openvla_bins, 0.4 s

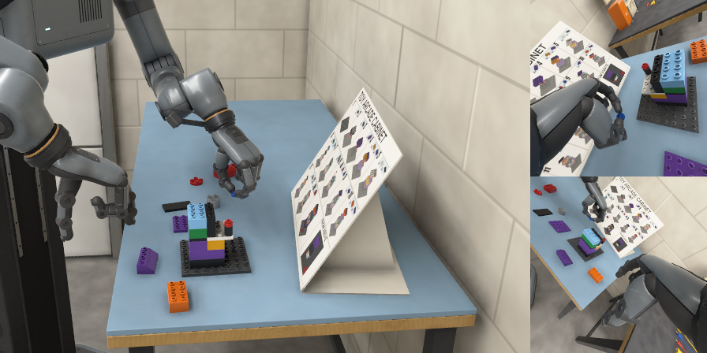R -239 70 909, -2 92 39, 90 -16 41, 52, tips 17 0 124, 28 93 125, 6 44 75, -13 40 67. L -55 37 1250, -2 92 39, -78 -26 57, 3, tips 17 -30 108, 25 -56 109, 6 -45 64, -13 -42 57. Base. Camera 617, 2 -92 -39

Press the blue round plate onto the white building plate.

128 128 128 128 128 128 140 128 128 128 128 128 128 128 128 128 128 128 128 121 138 85 127 116 124 0 128 128 128 128 128 128 128 128 128 128 128 128 128 128 128
